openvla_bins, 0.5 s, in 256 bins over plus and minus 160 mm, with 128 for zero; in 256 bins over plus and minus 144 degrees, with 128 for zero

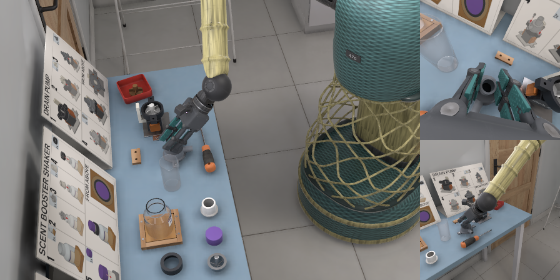R -121 5 1885, -61 69 38, -34 -67 66, 30. Camera 1433, -6 -68 -73

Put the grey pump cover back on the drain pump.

126 108 109 128 128 128 1
